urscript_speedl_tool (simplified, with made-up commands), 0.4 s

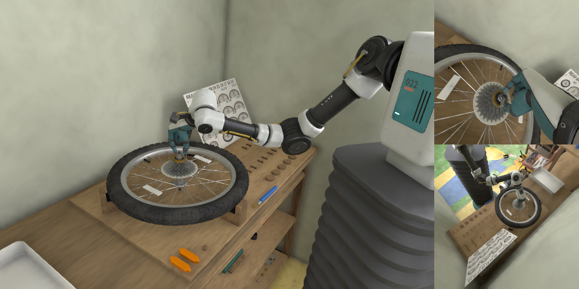R -113 505 945, -1 100 -1, -72 0 69, 11, tips 3 28 123, 18 63 125, 7 43 73, -10 41 64, -21 39 58. Base. Camera 1477, 2 45 89, 100 -4 0

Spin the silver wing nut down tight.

speedl(in_tool([-0.001, -0.001, -0.005, -0.02, 0.00, -0.91]), a=5)
rq_move(224)
set_thumb([0.000, 0.000, 0.000])
set_index([0.000, 0.000, 0.000])
set_middle([0.000, 0.000, 0.000])
set_ring([0.000, 0.000, 0.000])
set_little([0.000, 0.000, 0.000])
set_base([0.000, 0.000, 0.000])
